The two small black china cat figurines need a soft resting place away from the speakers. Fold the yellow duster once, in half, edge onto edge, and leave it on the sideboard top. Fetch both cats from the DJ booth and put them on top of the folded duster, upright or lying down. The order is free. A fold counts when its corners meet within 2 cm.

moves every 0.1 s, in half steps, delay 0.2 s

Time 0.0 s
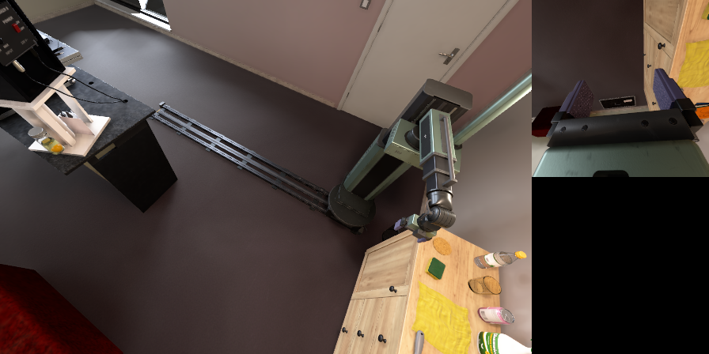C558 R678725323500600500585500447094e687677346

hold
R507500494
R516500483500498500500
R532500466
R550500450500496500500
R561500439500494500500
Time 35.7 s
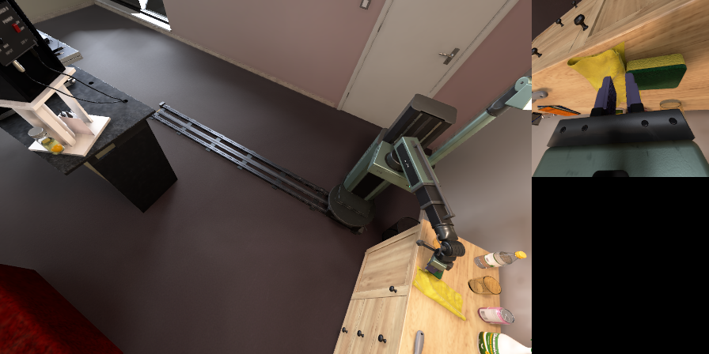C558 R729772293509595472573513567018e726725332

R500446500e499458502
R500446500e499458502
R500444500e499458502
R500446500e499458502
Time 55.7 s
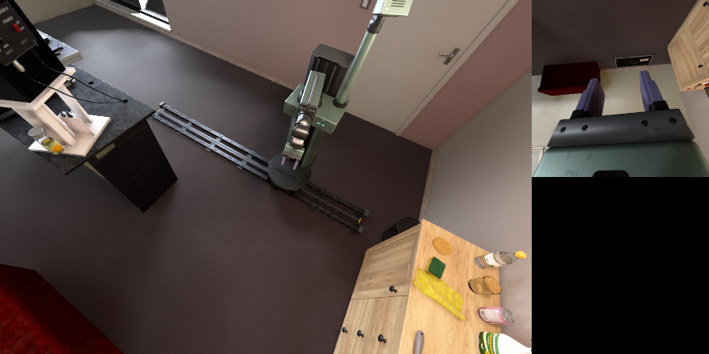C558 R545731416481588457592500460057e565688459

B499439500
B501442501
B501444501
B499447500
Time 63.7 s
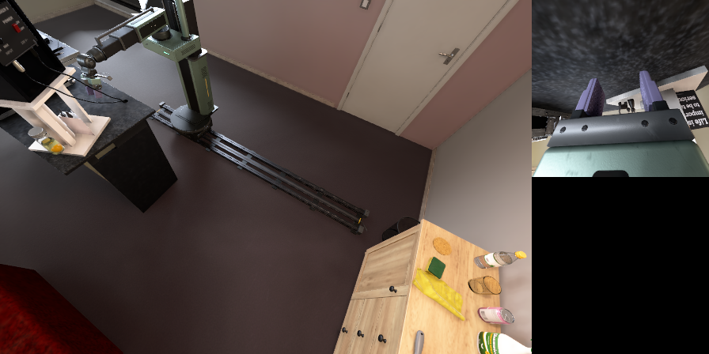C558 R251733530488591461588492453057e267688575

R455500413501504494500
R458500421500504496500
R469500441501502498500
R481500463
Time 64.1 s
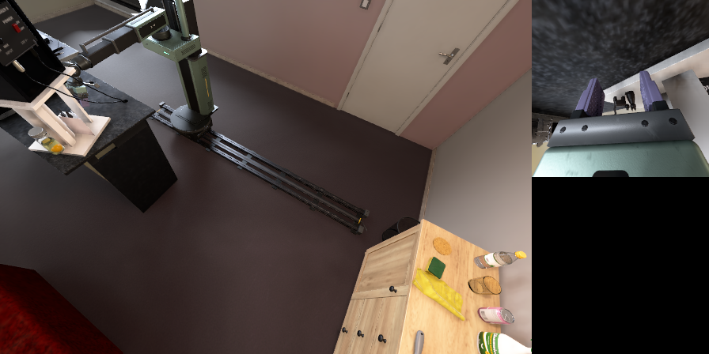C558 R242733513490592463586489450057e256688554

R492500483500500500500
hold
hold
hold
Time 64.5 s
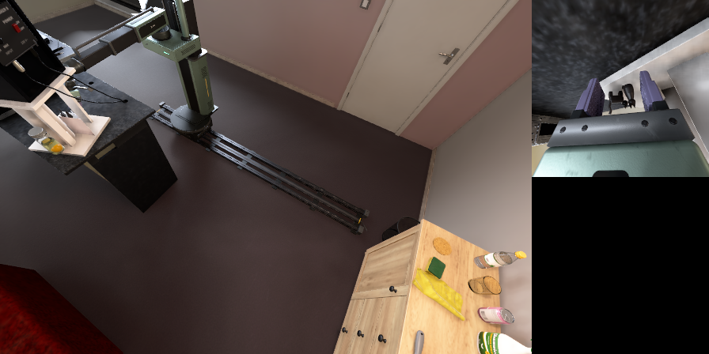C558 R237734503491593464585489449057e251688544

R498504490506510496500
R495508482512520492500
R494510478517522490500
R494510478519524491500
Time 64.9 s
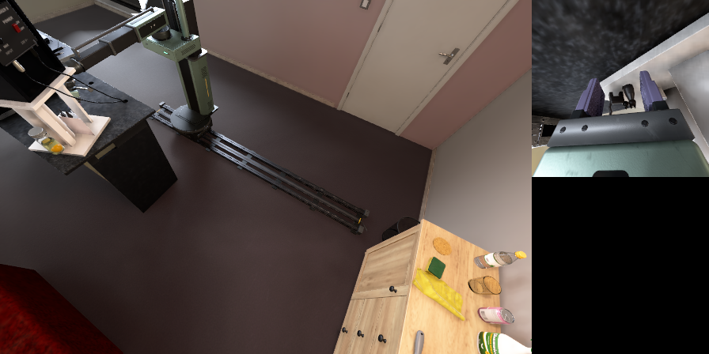C558 R236734502491594467582489444057e251688542

R492510477519526491500
R492508477520526489500
R493506475518526488500
R496504479517524490500
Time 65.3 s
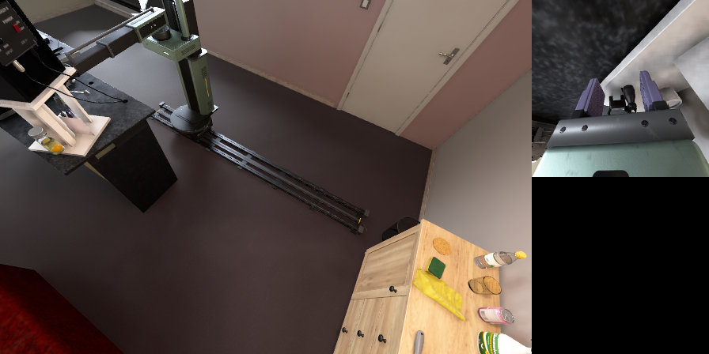C558 R235736497493598483569492428057e248688530

R498502490511516496500
R499500497
hold
hold
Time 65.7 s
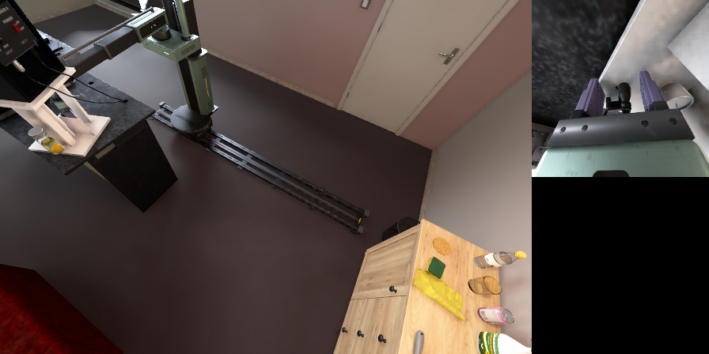C558 R234737493497600493557497418057e245688520

R498500495496502500500
R498498490493506501500
R496498489492508503500
R498498490491508505500
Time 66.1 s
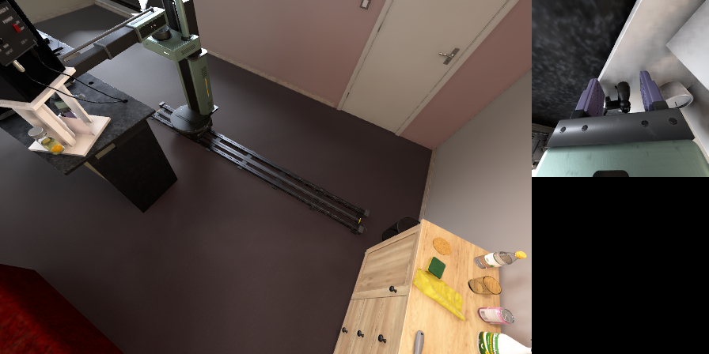C558 R234737493496600491556495418057e245688520

R498498495
hold
hold
hold
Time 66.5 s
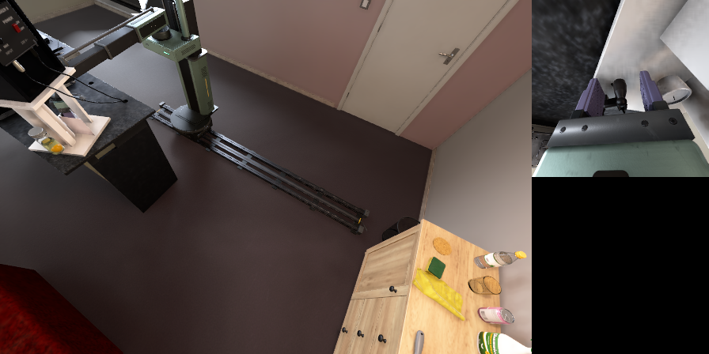C558 R234737491494599487553493415057e246688521

R500500500500500500486
R500500500500500500472
hold
R500500500500502500460
R500500500500500500460
R500500500500500500460
R500500500500500500500
hold
R500500500500500500463
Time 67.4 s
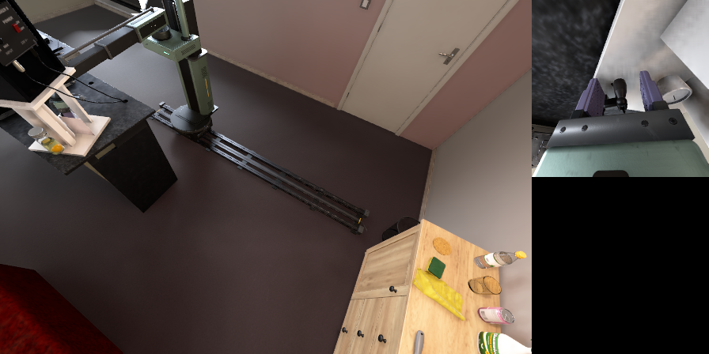C558 R233737491493599487552492415057e246688521

hold
hold
hold
hold
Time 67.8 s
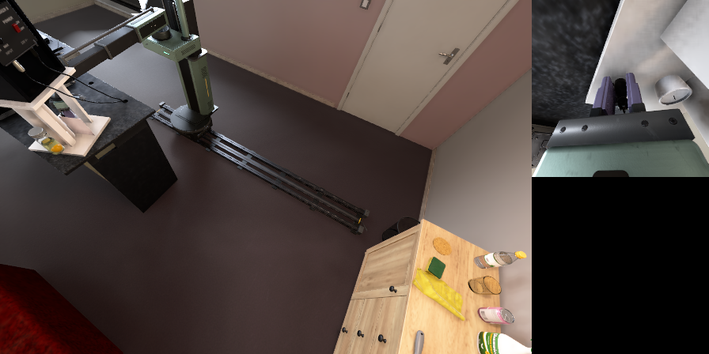C558 R233737491493599487552492415020e246688521

R500500500500500500493
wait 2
R500496500
R500486500e500486500
R500480500e500480500
R500482500e500482500
hold
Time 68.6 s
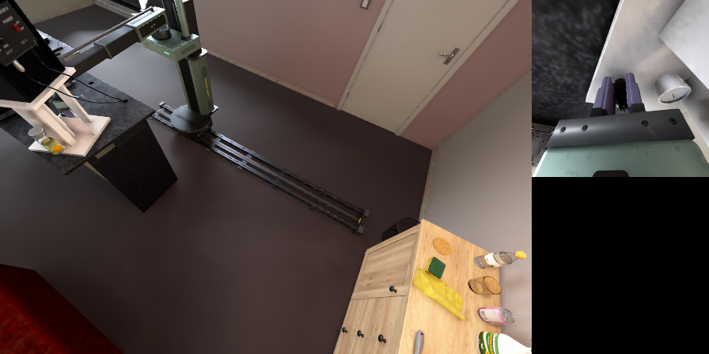C558 R233735491493599487552493415020e246687521

hold
hold
hold
R504500515500490500500
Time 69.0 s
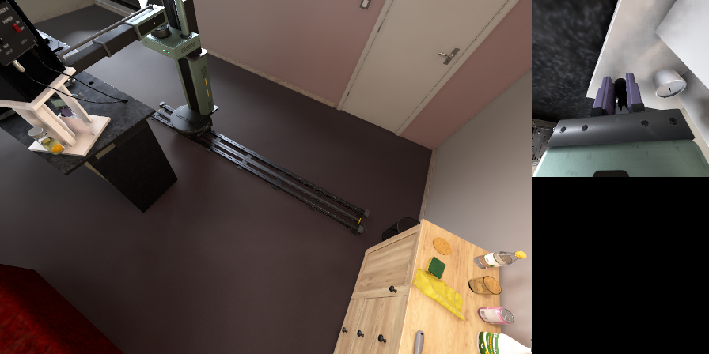C558 R233733491493599487552493415020e246685521

R508500532500478500500
R513498545500470500504
R515500550500468500500
R518500554500472500500
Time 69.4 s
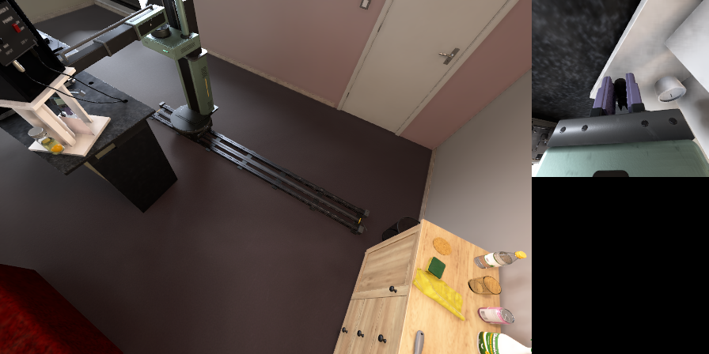C558 R234733494494599487559493420020e246685524

R524500556500478500500
R535500570501486498500
R547500583
R553500590
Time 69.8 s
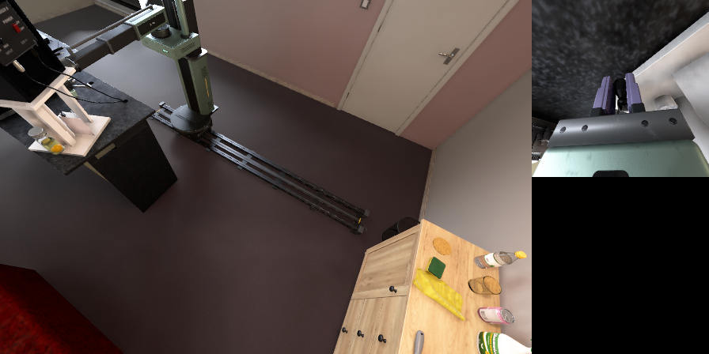C558 R239733506497599485575492435020e249685537

R554500591502498501500
R554500591
R555500589500498500500
R555500589
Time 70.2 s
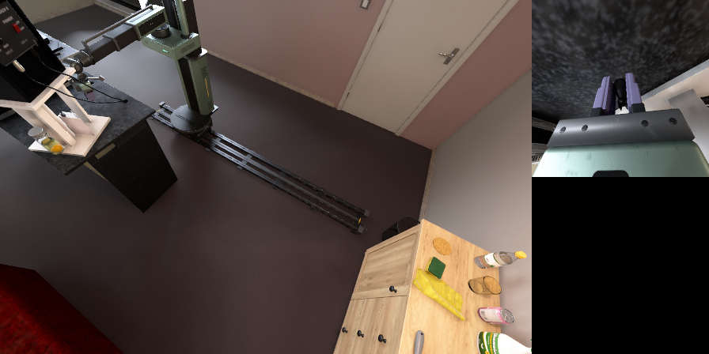C558 R251733529498599486577493437020e260685556

R554500591
R553500590501498498500
R553500590
R555500589
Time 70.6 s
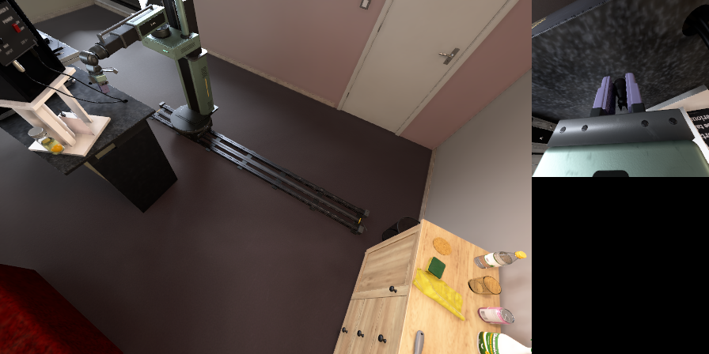C558 R264733549498599485578492438020e272685577

R555500589502498501500
R552500586
R547500579500498500500
R536500559
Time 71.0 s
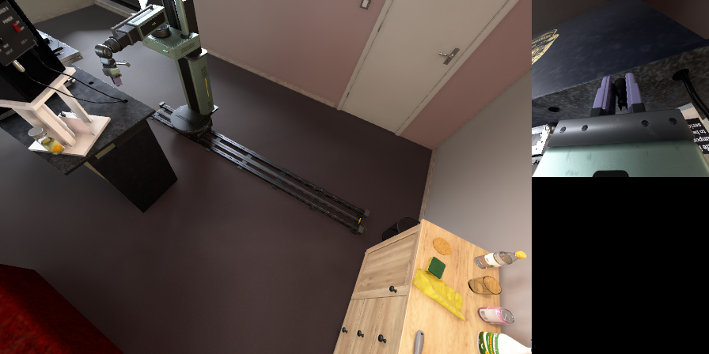C558 R276733569498599485579493439020e283685598

R523500538
R510500517
hold
hold
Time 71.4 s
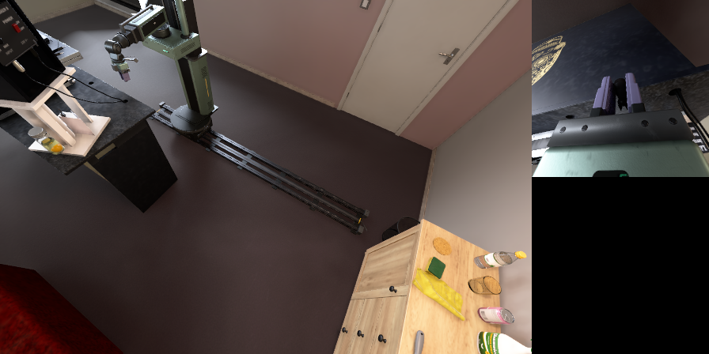C558 R283733581498599485579492439020e290685612

hold
hold
B500503500
B500507500
B500512500
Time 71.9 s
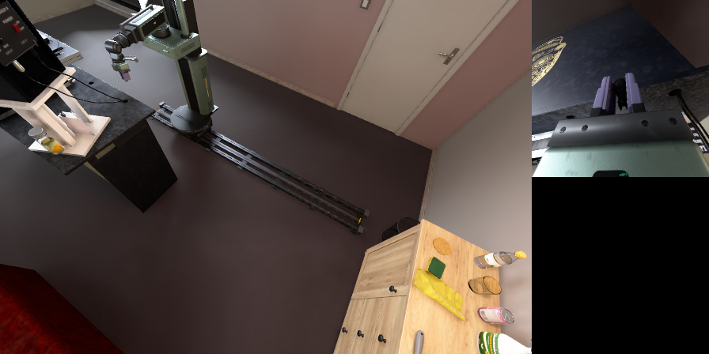C558 R283733581498599485579492439020e290685612

B500518499
B500523499
B500527499
B500531500
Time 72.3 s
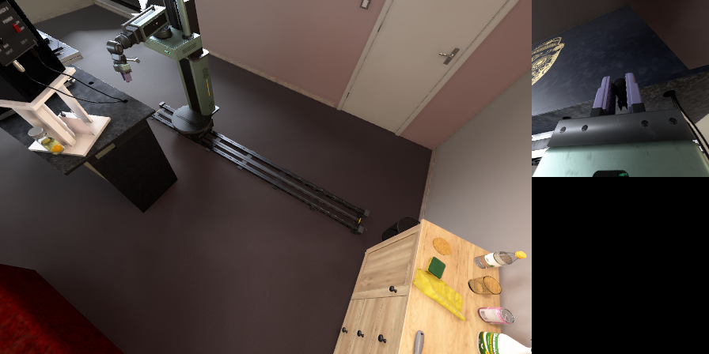C558 R287733578498599485579492439020e295685610

B500536499
B500541499
B500545499
B500548499
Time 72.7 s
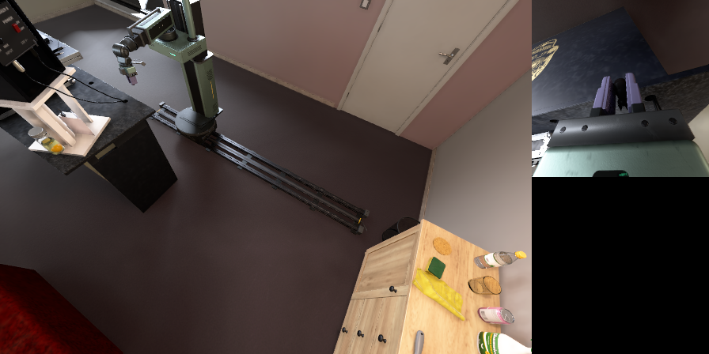C558 R298733571498599485579492439020e306685602

B500551499
B499555499
B499559498
B500562498
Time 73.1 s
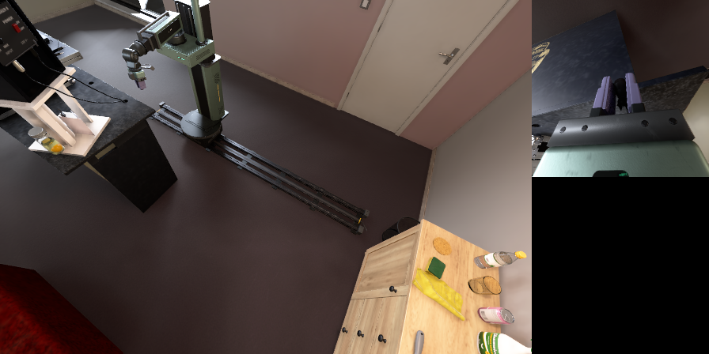C558 R316733560498599485579492439020e324685591

B500564499
B500565499
B499567498
B499570498
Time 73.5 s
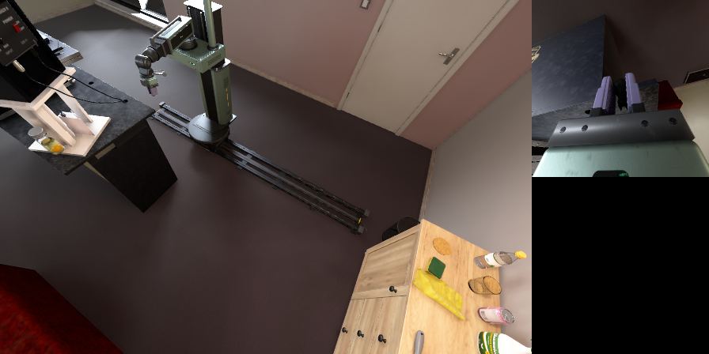C558 R336733548498599485578492438020e347685577

B499571498
B499572498
B499572498
B499573498
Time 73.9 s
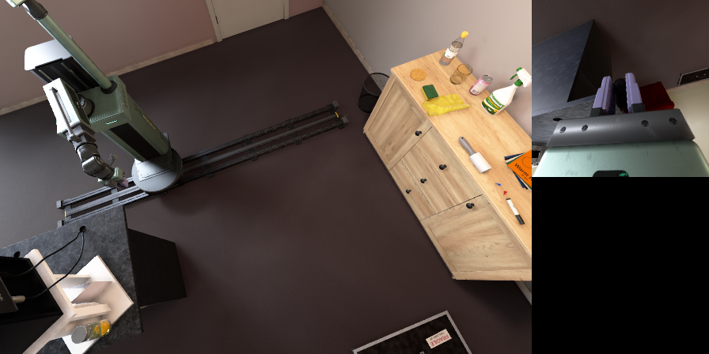C568 R308779361510599489597492524020e289730387

B499572499
B498572499
B498571498
B499570498
